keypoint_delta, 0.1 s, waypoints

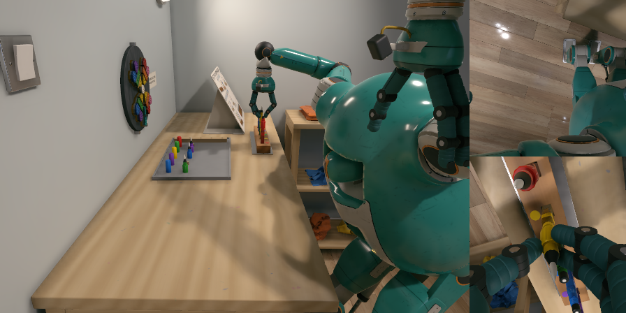R 110 302 1284, 0 100 3, -96 -1 27, 7, tips 0 -13 145, 12 11 146, -12 11 147. L 238 132 433, 0 100 0, -25 0 97, 126, tips 0 75 145, 12 -74 147, -12 -74 147. Base. Camera 441, 0 35 94, 100 0 0

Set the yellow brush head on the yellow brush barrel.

R499501499494500499510500503t500509496i500493498m500491496 L500500500501499500501499500 B500500500
